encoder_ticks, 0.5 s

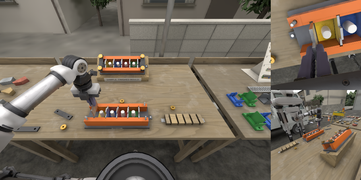R joints -93 97 78 119 77 98 -28, 586 219 138, -1 0 -100, 0 -100 0, 5. Torso joints 598. Base. Head 0 45. Camera 251 0 572, 71 0 -71, 0 -100 0
995,3152,2933,3406,2929,3160,1726,5,598,0,0,2048,2048,2561

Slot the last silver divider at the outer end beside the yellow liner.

991,3147,2940,3408,2938,3156,1729,0,598,0,0,2048,2048,2561
